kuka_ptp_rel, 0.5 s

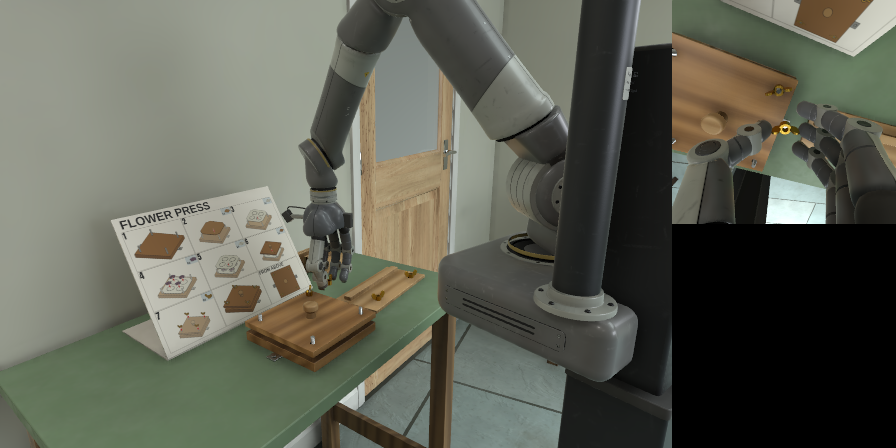R joints -55 31 -41 121 20 46 40, 488 150 896, 0 -1 -100, 52 -86 1, 34, tips 0 -28 175, 30 24 177, 0 30 178, -30 23 177. Torso joints 753. Base. Camera -293 671 1279, 79 -55 -27, -58 -81 -3

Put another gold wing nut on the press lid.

PTP_REL {A1 -7.33, A2 3.55, A3 4.05, A4 -8.90, A5 -3.57, A6 4.75, A7 1.72}
GRIP(19.5)
